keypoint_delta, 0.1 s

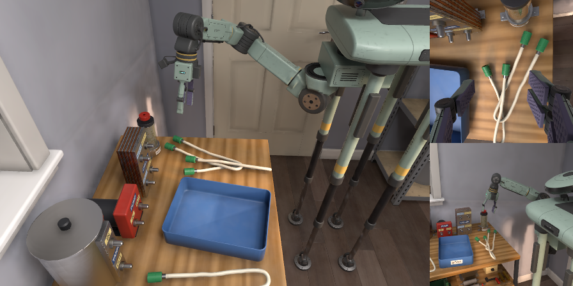R -109 538 816, -12 98 -18, 15 20 97, 70. Base. Camera 774, 0 66 76, 100 1 0

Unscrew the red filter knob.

R458507501454498523536502486 B500500500
